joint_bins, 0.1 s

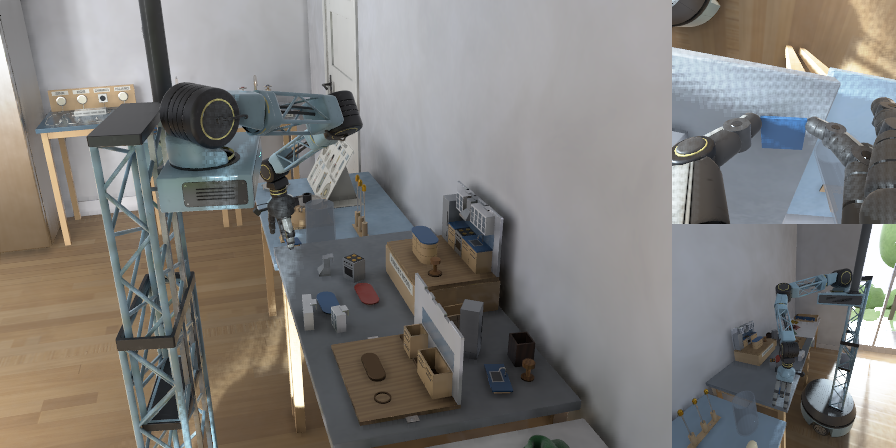R joints -43 100 58 82 -103 59 27, 206 696 59, 10 4 -99, -28 96 1, 51, tips 0 -39 176, 30 104 172, 0 35 178, -30 104 172. Torso joints 895. Base. Camera 301 -1463 1046, 3 92 -40, 100 -5 -3

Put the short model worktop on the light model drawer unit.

128 128 128 128 128 128 128 60 128 128 128 128 128 128 128 128 128 128 128 128 128 128 128 128
